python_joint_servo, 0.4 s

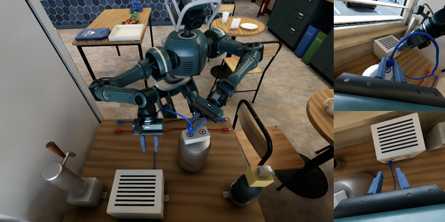R joints 55 87 -36 113 -105 95 -124, 416 -479 953, 34 -23 -91, -55 -83 1, 36. L joints 103 -10 -98 67 -57 22 -18, 463 -314 1010, 12 -89 -43, -99 -14 1, 18. Torso joints 274. Base. Camera 703 -566 1487, -57 35 -74, 55 83 -4
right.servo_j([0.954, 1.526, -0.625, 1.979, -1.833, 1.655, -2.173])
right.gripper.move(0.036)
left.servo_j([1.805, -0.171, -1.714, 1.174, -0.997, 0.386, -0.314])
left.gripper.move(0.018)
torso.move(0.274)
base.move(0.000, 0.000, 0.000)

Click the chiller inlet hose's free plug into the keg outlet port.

right.servo_j([0.953, 1.524, -0.626, 1.977, -1.834, 1.654, -2.174])
left.servo_j([1.797, -0.182, -1.756, 1.173, -0.975, 0.360, -0.335])
left.gripper.move(0.000)
